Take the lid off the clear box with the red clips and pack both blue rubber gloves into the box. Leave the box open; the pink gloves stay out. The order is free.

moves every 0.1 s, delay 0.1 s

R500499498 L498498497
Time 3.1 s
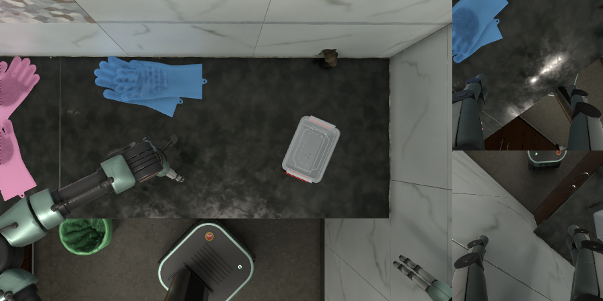C590 R631722157500600500429500571126t500425646i512574647m488574647e576681102 L453731240500600500571500429126t500575645i512426647m488426647e391644198

Lt500502499i500498499m500498499
Lt500510494i500490495m500490495
Lt500519488i500480489m500480489
Lt500523483i500476484m500476484
Lt500518485i500481486m500481486
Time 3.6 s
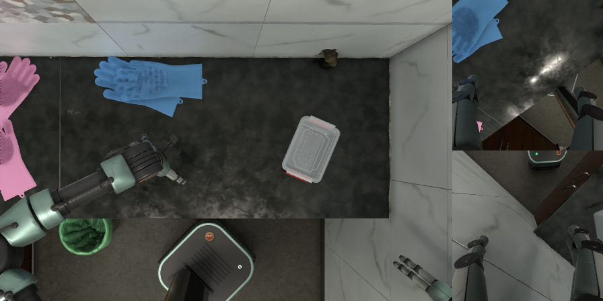C590 R631722157500600500429500571126t500425646i512574647m488574647e576680102 L453731240500600499571500429126t500588638i512413640m488413640e391644198

hold
hold
hold
R498499499501499500500 L500499497501500499500t500499500i500501500m500501500
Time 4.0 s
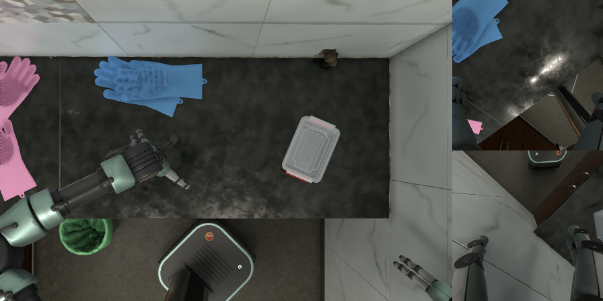C590 R631721157500600500429500571126t500425646i512574647m488574647e576680102 L453731240500600499571500429126t500602626i512400630m488400630e391644198

R491496500504497499500 L505506497503501496500t500491508i500506503m500506503e501493502
R482492502507494499500 L513515495506502492500t500495504i500506503m500506503e499503498
R470487505512489498500 L525524492510502486500t500495504i500506503m500506503e491535487
R463483508516485497500 L537528490513502481500t500496504i500503502m500503502e488563474
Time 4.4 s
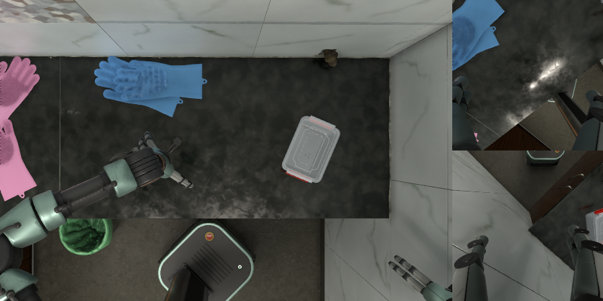C590 R626719159501600508425496565126t500425646i512574647m488574647e573685100 L458736240508600506569499428126t500596630i512407634m488407634e391644198

R466484507517484496500 L546523489514502478500t500497503
R474486506517483496500 L553515490515500477500t500497503
R483489505517484497500 L555505496514496479500t500498501i500503502m500503502
R487491504518484498500 L558499502513492481500t500499501i500501500m500501500
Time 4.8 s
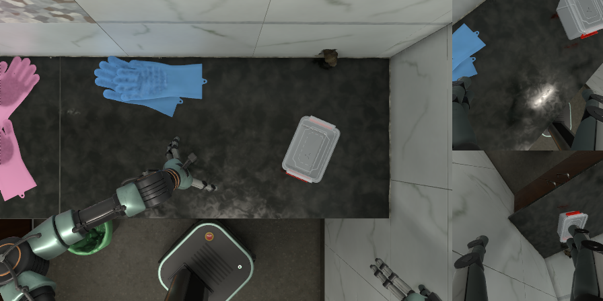C590 R612712163502594533410487543126t500425646i512574647m488574647e563697095 L478745237538589525567492426126t500593634i512409635m488409635e388672186

R488491504518484497500 L556495511507487487500
R487490505517484497500 L552494520500483492500i500499499m500499499
R486489505517484497500 L552494524494483496500
R486489506518483497500 L555494523488485500500i500499500m500499500
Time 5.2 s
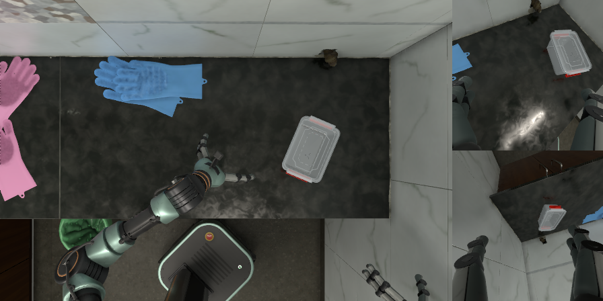C590 R606708166496582556403484516126t500425646i512574647m488574647e561703087 L502743244546580539579483441126t500592634i512410635m488410635e409702172

R486489506518483497500 L558490518485487503500
R485489506518483497500 L560485512484490505500
R485489505519483497500 L561479507485493507500
R485489505520482496500 L560474503487495508500
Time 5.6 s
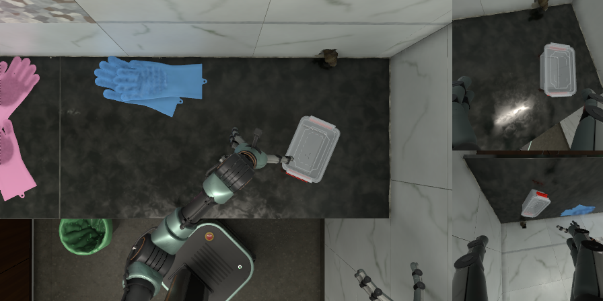C590 R600704170484568572401488490126t500425646i512574647m488574647e562706079 L524740251537588529588477459126t500592635i512409635m488409635e450708177

R485488505519483496500 L557471499491497509500
R486489505517485497500 L554469498496499510500
R488491505514487498500 L549469497500500510500
R490493504511490498500 L546468495504502509500
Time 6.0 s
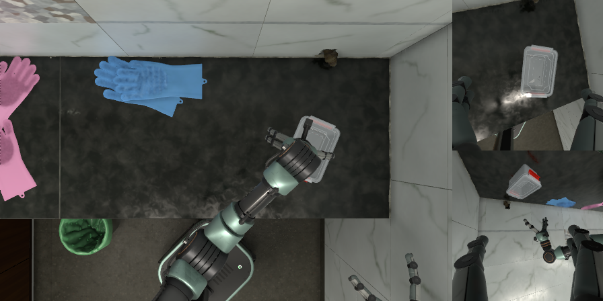C590 R593699173466546582408501462126t500425646i512574647m488574647e563708074 L553728251521596517593486466126t500592635i512409635m488409635e483691184

R493495502507493499500 L541469493506503508500
R496497500504497499500 L531474492506503506500
L520481492505503504500
R498499499500500500500 L507491495
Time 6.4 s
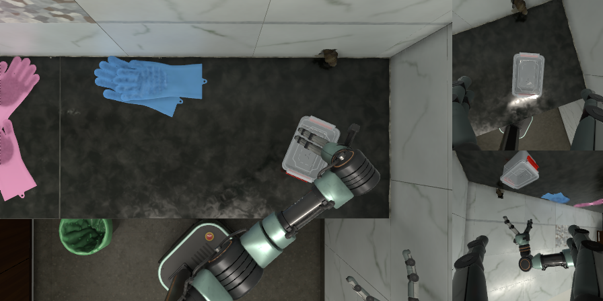C590 R591697174460539583411507455126t500425646i512574647m488574647e563708074 L568717249512597523592498462126t500592635i512409635m488409635e501671184

hold
hold
hold
hold
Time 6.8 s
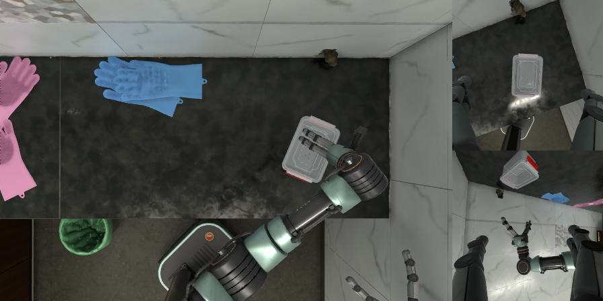C590 R591697174460539583411507454126t500425646i512574647m488574647e563708074 L570715248511596525592500461126t500592635i512409635m488409635e503668183

hold
R498498498 L497498498
hold
L497498498
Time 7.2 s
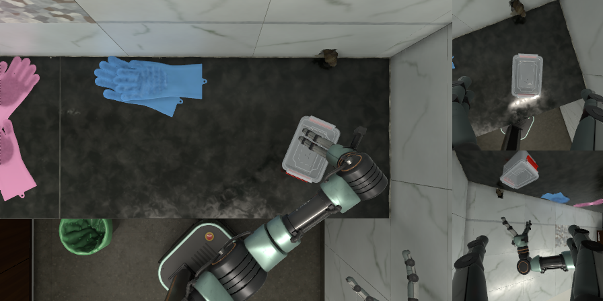C590 R591697174460539583411507455126t500425646i512574647m488574647e563708074 L570715248511596525592500461126t500592635i512409635m488409635e502668183

hold
hold
hold
R499500499 L498500499
R499505499e502504502 L498504499e501502501
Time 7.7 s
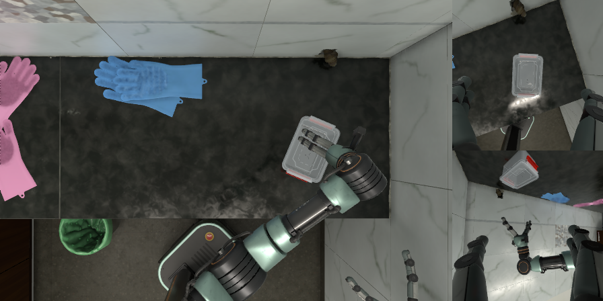C590 R591697174460539583411507455126t500425646i512574647m488574647e563708074 L570715248511596525592500461126t500592635i512409635m488409635e502669183

R499511499e502511502 L498511499e501508501
R499516499e502516503 L498516499e501514501
R499520500e501519502 L499520499e501517501
R499524500e500520501 L498524499e501518501
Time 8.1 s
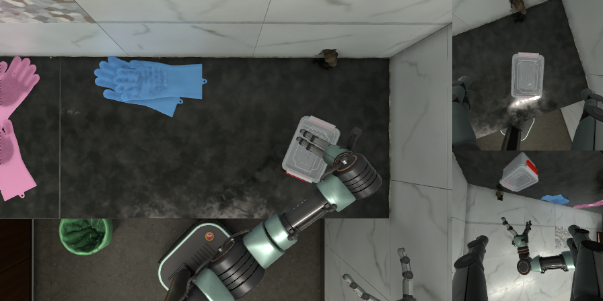C590 R591702174460539583411507454126t500425646i512574647m488574647e563712074 L570720248511596525592500461126t500592635i512409635m488409635e502673183

R498524499e500520501 L498523499e501517501
R498521499e501519502 L498520499e501517501
R499518499e502519502 L498518498e501516501
R499518499e502519502 L498519498e501517501
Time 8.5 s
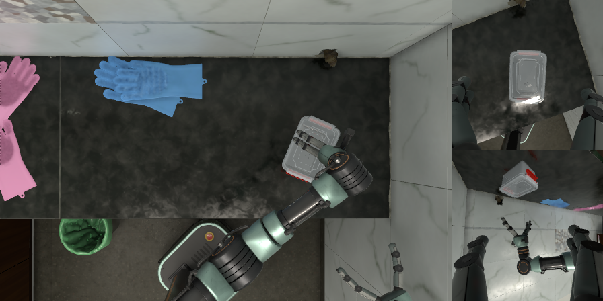C590 R591714174460539583411506454126t500425646i512574647m488574647e562722074 L570731248511596525592500461126t500592635i512409635m488409635e502683183

R499520499e501519502 L499520499e501517501
R499519499e502519502 L499519499e501516501
R499518499e501518502 L498518499e501516501
R499517499e501518503 L498517499e501516501
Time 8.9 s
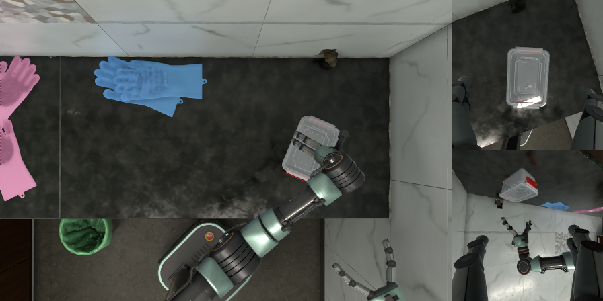C590 R591722174460539583411507454126t500425646i512574647m488574647e562731074 L570740248511596525592500461126t500592635i512409635m488409635e502692183

R498518499e501519503 L498518499e501516501
R499519499e501519503 L498518499e501516501
R499518500e502518503 L498517499e501516501
R499518500e502519503 L498518499e501516501
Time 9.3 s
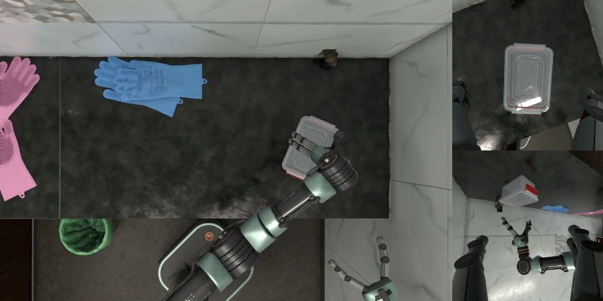C590 R591731174460539583411507454126t500425646i512574647m488574647e562739074 L570749248511596525592500461126t500592635i512409635m488409635e502700183

R499519499e501519502 L499519499e501517501
R499520499e501520502 L499520499e501517501
R499518499e502519502 L498518498e501517501
R499514499e502517503 L498514498e501516501
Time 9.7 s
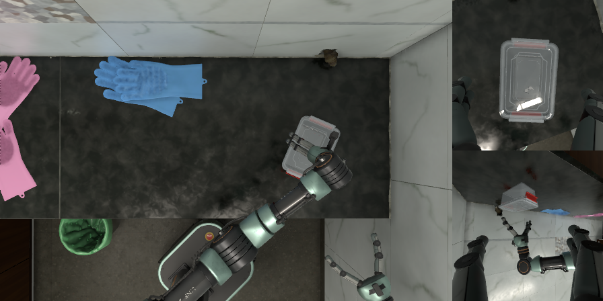C590 R591740174460539583411507454126t500425646i512574647m488574647e562748074 L570758248511596525592500461126t500592635i512409635m488409635e502709183

R498509499e503514503 L498509499e502511501
R498504499 L499503499
R499500500
hold
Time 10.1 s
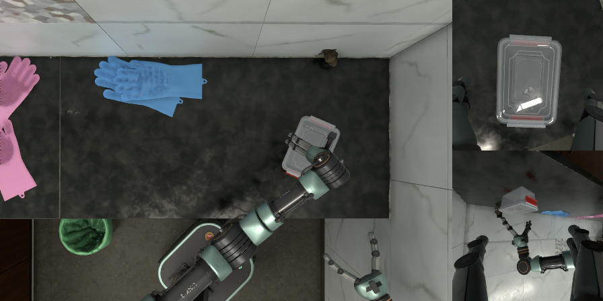C590 R591743174460539583411507455126t500425646i512574647m488574647e563754074 L570761248511596525592500461126t500592635i512409635m488409635e502715183

hold
L498500499
L498501499
L499507500
L499514500501500500500
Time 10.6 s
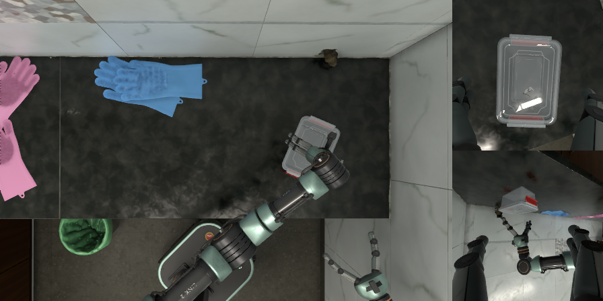C590 R591743174460539583411507455126t500425646i512574647m488574647e563754074 L570761248511596525592500461126t500592635i512409635m488409635e502715183

L500519501
L500522500501500500500
R499499499 L500519501
L500516500501500499500
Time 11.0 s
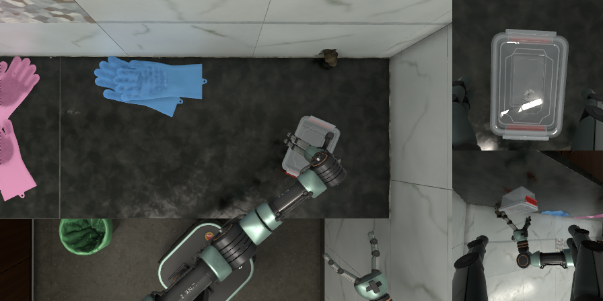C590 R591743174460539583411507455126t500425646i512574647m488574647e563754074 L570769249510596526592501461126t500592635i512409635m488409635e502715183

L499508500
hold
hold
Lt500496503i500504503m500504503
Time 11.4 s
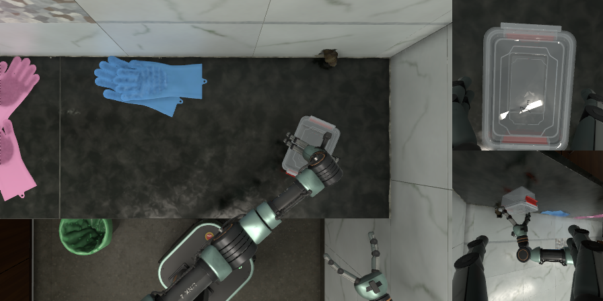C590 R591743174460539583411507455126t500425646i512574647m488574647e563754074 L571774249511596526592500461126t500592635i512409635m488409635e502715183

Lt500488508i500512508m500512508
Lt500487508i500512508m500512508
Lt500488508i500512508m500512508
Lt500490505i500511505m500511505
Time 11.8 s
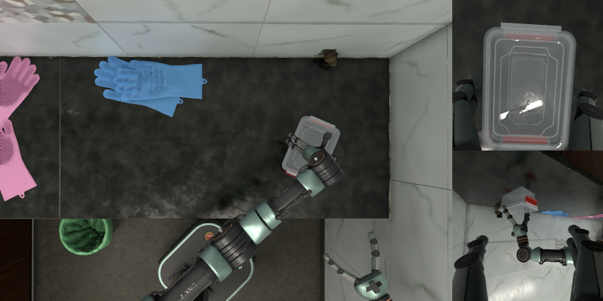C590 R591743174460539583411507455126t500425646i512574647m488574647e563754074 L571774249511596526592500461126t500581642i512419642m488419642e502715183

Lt500504498i500512503m500502501
Lt500499500i500502501m500503501
Lt500494503i500501501m500503502
Lt500487506i500502502m500507503
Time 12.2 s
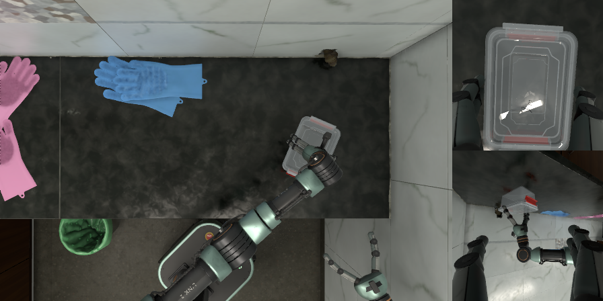C590 R591743174460539583411507455126t500425646i512574647m488574647e563754074 L571774249511596526592500461126t500582642i512424645m488423644e502715184

Lt500489505i500505502
Lt500488505i500508503m500510504
Lt500489504
Li500507503m500510504
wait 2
L493500494496500502500
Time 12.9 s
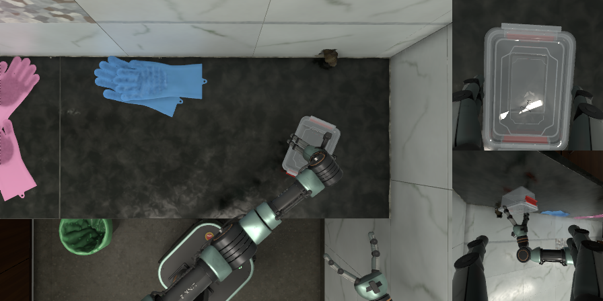C590 R591743174460539583411507455126t500425646i512574647m488574647e563754074 L571774249511596526592500461126t500580643i512424645m488423645e502715183

L488501490492500503500t500491504i500505502m500508503
L484502488490500504500i500504502m500507503
L483502487490500505500t500492504
L484502488490500504500t500492503i500504501
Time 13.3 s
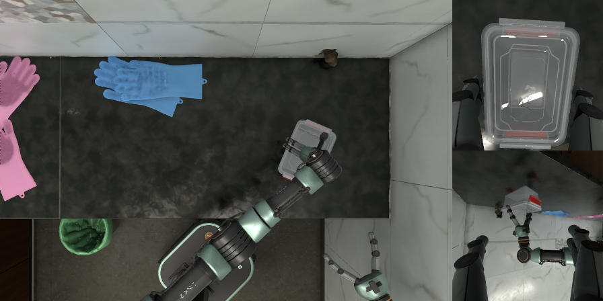C590 R591743174460539583411507455126t500425646i512574647m488574647e563754074 L567774246506599516592500461126t500580643i512423645m488423645e502714185

L487503489491500504500i500504501m500506502
L491502493i500503501
L495502496
hold
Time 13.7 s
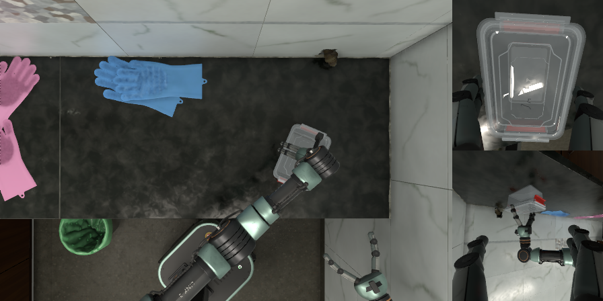C590 R591743174460539583411507455126t500425646i512574647m488574647e563754074 L563775243503600506592500461126t500581642i512423645m488423645e501712186

hold
L496492497t500486506i500508504m500510504
L496481497t500478508i500515506m500516506
L498473496500502498500t500473508i500519506m500521507
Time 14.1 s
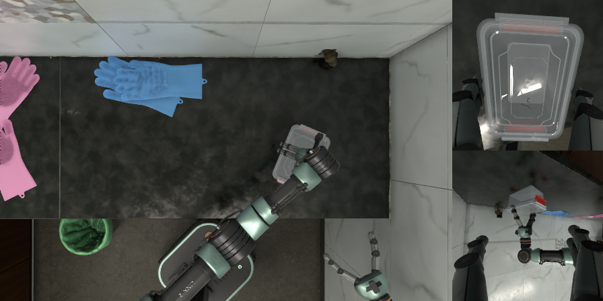C590 R591744174460539583411507455126t500425646i512574647m488574647e563754074 L562773242502600506592500461126t500578644i512423645m488423645e501713186

L498471493500506496500i500520506m500521507
L496479492501512491500t500474507i500520506m500523507
L496486493502517486500
L495492492502520484500
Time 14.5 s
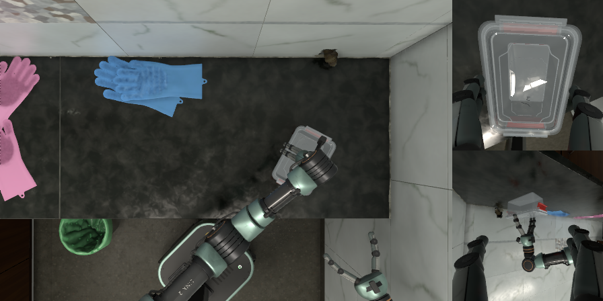C590 R591743174460539583411507454126t500425646i512574647m488574647e563754074 L562763240513599506586492449126t500577644i512423646m488424646e498721184

L495492491502521484500
L495493491502521484500
L497492490501521484500
L497493490501520484500
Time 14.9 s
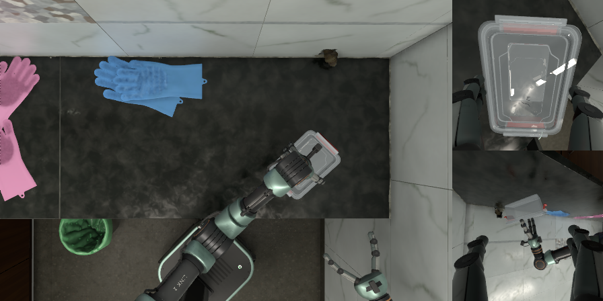C590 R591743174460539583411507454126t500425646i512574647m488574647e563754074 L561760236538592501562476425126t500577644i512423646m488424646e488735182

L496493491502520484500
L496493491502520484500
L496493491501521484500
L497494491501521484500
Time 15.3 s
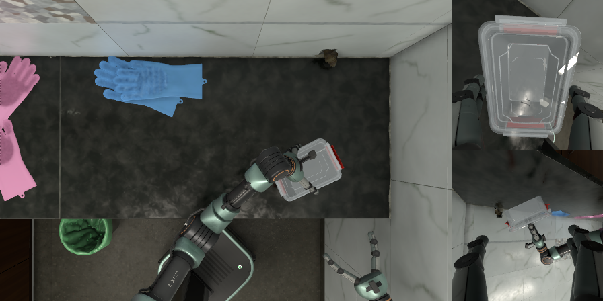C590 R591743174460539583411507454126t500425646i512574647m488574647e563754074 L561757232557581489529467410126t500577644i512423646m488424646e478740184

L497494491502521484500
L497493491502520483500
L497493490501520483500
L497494490501521484500
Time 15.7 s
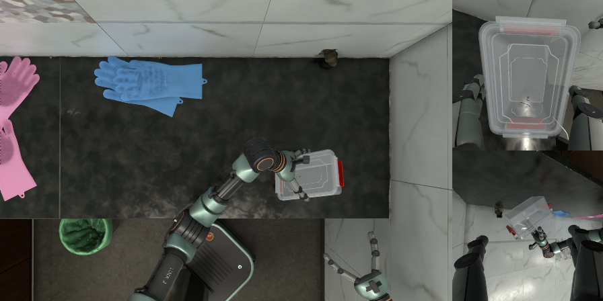C590 R591743174460539583411507454126t500425646i512574647m488574647e563754074 L560754228569566471491467406126t500577644i512423646m488424646e471742188

L498493491502521484500
L499493491502520484500
R499500500500499500500 L499494491502520484500
R495503505500498501500 L499494491502521484500
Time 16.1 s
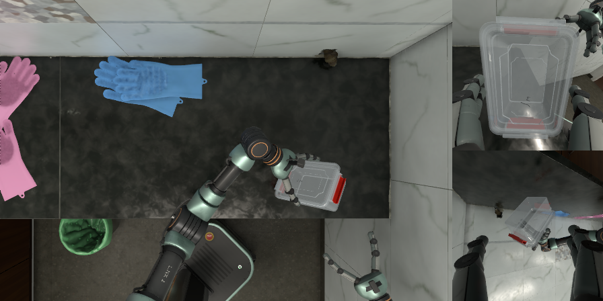C590 R591743174460539583411507454126t500425646i512574647m488574647e563754074 L559752224571550450455476414126t500577644i512424646m488424646e470739191

R491507511500497501500 L500495491502521484500
R488511516500496502500 L501497491502520484500
R486514519500495502500 L501497490502519485500
R485514520500495502500 L504497486501514489500
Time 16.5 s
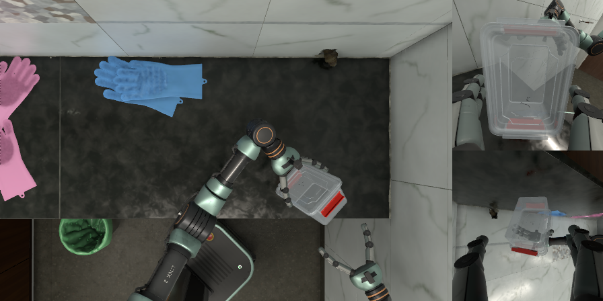C590 R587748180455538581414504450126t500425646i512574647m488574647e560754079 L560750220562535430427493432126t500577644i512424646m488424646e476731195

R485514520500495502500 L506499481501508494500
R485514519499495502500 L509504477501504498500
R485512519499495502500 L513507476
R487510516500496501500 L513507479
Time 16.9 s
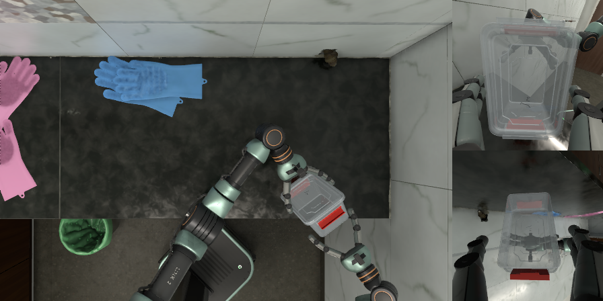C590 R580754189447537577418501443126t500425646i512574647m488574647e557752087 L563751212557531424420500440126t500577644i512424646m488424646e481728194

R491508511500498501500 L510506484
R495504505500499501500 L505502491
Ri500496500 L502499494500500499500
Ri500488500
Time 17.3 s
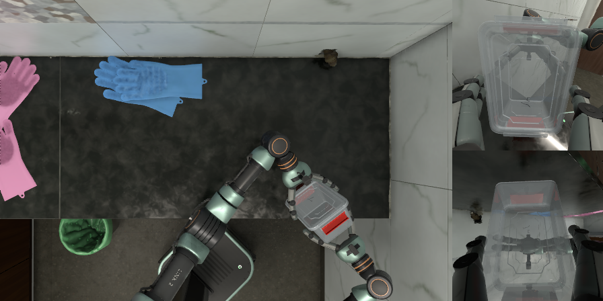C590 R577757193444536575420500440126t500424645i512574647m488577645e556750092 L567754208557531424420499440126t500578644i512423645m488424646e483731190

hold
Ri500489500
Ri500489500
Rt500507503i500498501m500493503
Rt500509503m500492503
Ri500498501m500492503
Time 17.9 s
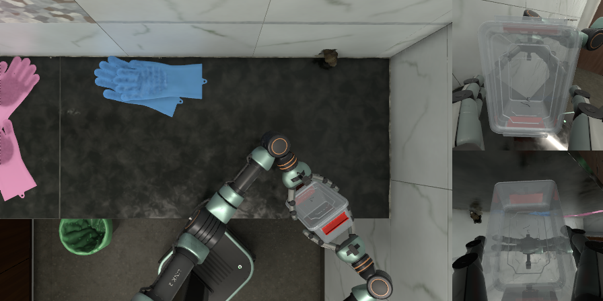C590 R577757193444535575420500440126t500423645i512561647m488577645e556750092 L567754207557531424420500440126t500577644i512423645m488424646e482731190

Ri500495501
Rt500504502i500494501
hold
L500498496
L497495501
L493493506
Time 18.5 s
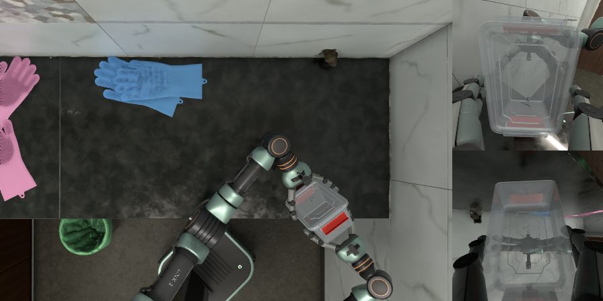C590 R577757193444535575420500440124t500427646i512562647m488574646e556750092 L567754207557531424420500440126t500578644i512423645m488424646e482731190

L490491510
Rt500506501i500492501m500495501 L488491513
Rt500506502i500495501m500495502 L489492513
Rt500506501i500495500m500495501 L490493509
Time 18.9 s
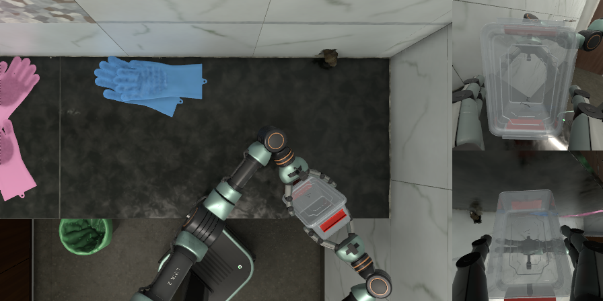C590 R577757194444536575420500440115t500432648i512559647m488569648e556749092 L563751212557531424420500440126t500577644i512424646m488424646e481729193

Rt500507501i500495500m500494501 L494495504
Rt500506500i500495500m500494500 Li500517505m500523506
Rt500509500i500494500m500493500 Lt500487502i500513501m500512501
Rt500509500i500493500m500492500 Li500510500
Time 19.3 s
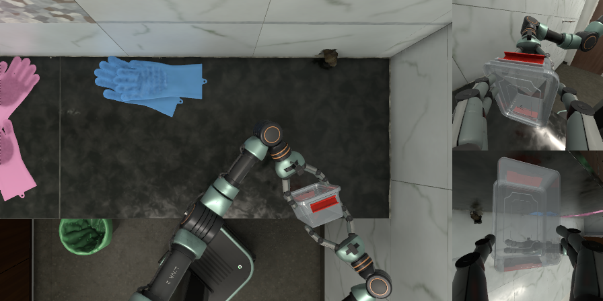C590 R577757194444536575420500440103t500438649i512553648m488563649e556749092 L561749215557531424420500440095t500554651i512441651m488444652e480727195

Rt500510499i500492500m500492500 Lt500493500i500509500m500505499
Rt500504498i500496499m500496499 Lt500493498i500507499m500506498
Rt500499498i500499499m500500498 Lt500492497i500506498m500506498
Rt500501498i500498499m500499498 Lt500520494i500485496m500485496
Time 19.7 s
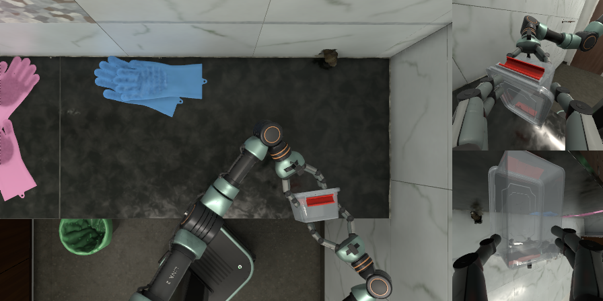C590 R577757194444536575420500440086t500446648i512545647m488554649e556750092 L561749215557531424420500440078t500547651i512452651m488452651e480727195

Rt500504499i500497499m500497499 Lt500526493
Rt500506500i500495500m500495500 L499498498t500524493
Rt500507500i500493500m500494500 Lt500507498
Ri500495500 Lt500498501
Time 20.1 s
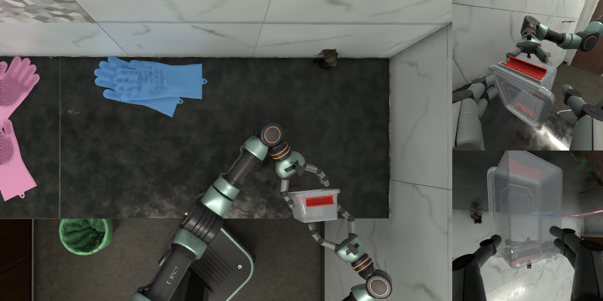C590 R577757194444536575420500440082t500448646i512543646m488551647e556750092 L561749215557531424420500440111t500567644i512439647m488440647e480727195

Rt500504500i500496500m500496500
Rt500504500i500496500m500496500 Lt500496501
Rt500505500i500499500m500495500
Ri500496499
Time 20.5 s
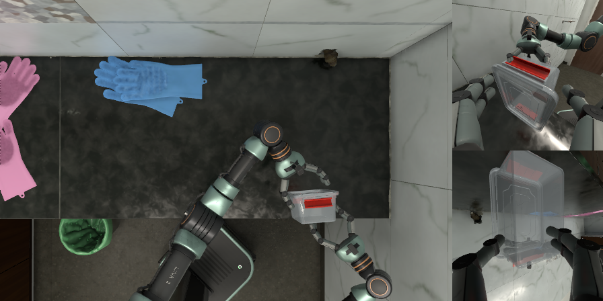C590 R577757194444536575420500440071t500454646i512537647m488546647e556749092 L561749215557531424420500440111t500565645i512437647m488438647e480727195

Rt500505499i500495499m500495499
Rt500505499i500494499m500495499
Rt500505499i500494500m500495499
R500499498t500503500m500497500 Lt500505500i500495500m500494500
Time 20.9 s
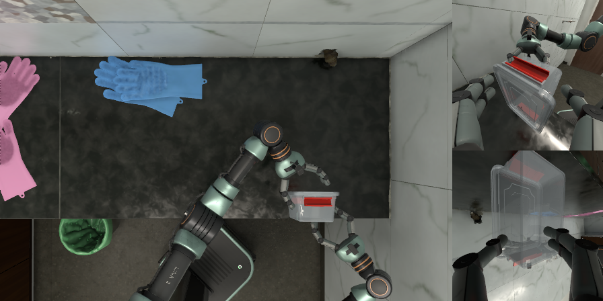C590 R577757194444536575420500440061t500459645i512533646m488541646e556749092 L561749215557531424420500440109t500564645i512437647m488438647e480727195

R502498496t500492503i500509504m500508503 Lt500508501i500491500m500490500
R505496494t500475503i500526504m500522503 L499499498500499501500t500508500
R506495492t500469501i500541501m500528501 L498497497501497503500
R506495492t500474498i500530498m500526498 L496496495501494506500
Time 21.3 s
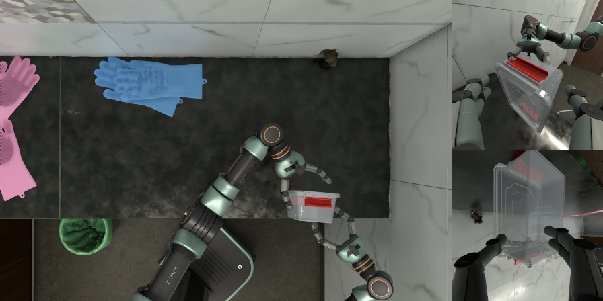C590 R578757193444536575420500440075t500451648i512540649m488548649e557750091 L561749215557531424420499440125t500571646i512429647m488429647e480728195

R505496492i500520496m500516497 L493494493501490510500
R505495493t500494498 L492493491501487513500
R506495493 L491492491502485515500
R507495493 L492492491502484515500
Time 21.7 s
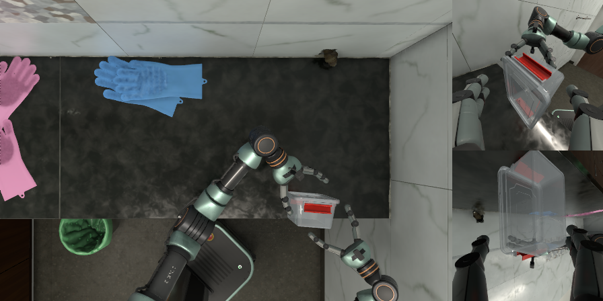C590 R581755190444536575420500440126t500426646i512572647m488573647e559750090 L559748213562541433430490429126t500573645i512428647m488428647e473737191

R506496493 L495493491501484515500
R505496493 L497494490501484515500
L499495490502483514500
L500496491502482513500
